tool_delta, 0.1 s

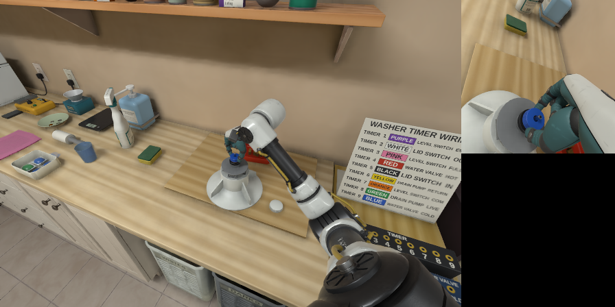R 15 464 535, 0 100 0, -66 0 75, 15, tips 14 26 124, 15 67 125, 6 44 63, -10 42 56, -22 42 51. Base. Head -35 40. Camera 1537, 0 65 76, 100 0 0

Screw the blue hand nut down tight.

R500500500500500544486t504534486i506466484m500500500r500500500l501499501 B500500500
